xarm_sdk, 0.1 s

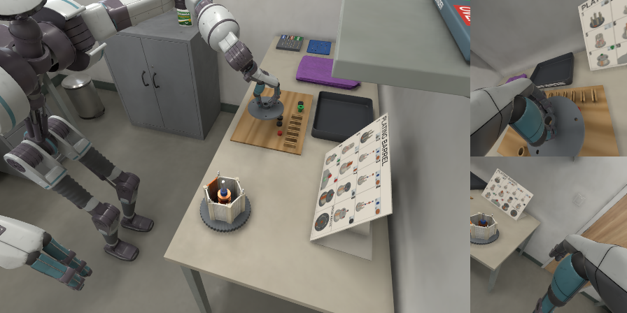R 516 -496 341, 0 0 -100, 100 0 0, 119, tips 21 -14 152, 30 130 154, 6 130 155. L 774 378 147, 0 0 -100, -85 -53 0, 26, tips 21 -34 153, 33 -80 155, 8 -82 154. Base. Camera 915 -585 844, -20 65 -73, 96 27 -2
right.set_servo_cartesian([515.5, -495.9, 340.9, -180.0, 0.1, 90.0])
right.set_gripper_position(850)
right.move_thumb(21.3, -13.6, 151.9)
right.move_index(30.0, 129.6, 153.6)
right.move_middle(5.7, 130.3, 154.5)
left.set_servo_cartesian([773.9, 377.6, 146.7, -179.8, 0.1, -57.8])
left.set_gripper_position(186)
left.move_thumb(20.6, -34.4, 152.8)
left.move_index(33.3, -79.6, 154.8)
left.move_middle(8.3, -82.2, 154.4)
base.move(0.0, 0.0, 0.0)

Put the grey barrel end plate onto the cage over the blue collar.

right.set_servo_cartesian([515.3, -496.1, 339.6, -180.0, 0.0, 90.0])
right.move_index(30.0, 129.5, 153.6)
right.move_middle(5.7, 130.2, 154.5)
left.set_servo_cartesian([767.4, 315.5, 158.7, -180.1, 0.0, -62.8])
left.set_gripper_position(81)
left.move_thumb(25.2, -67.4, 140.5)
left.move_index(30.9, -62.9, 149.5)
left.move_middle(7.8, -65.1, 147.5)
base.move(-0.1, 0.0, 0.0)
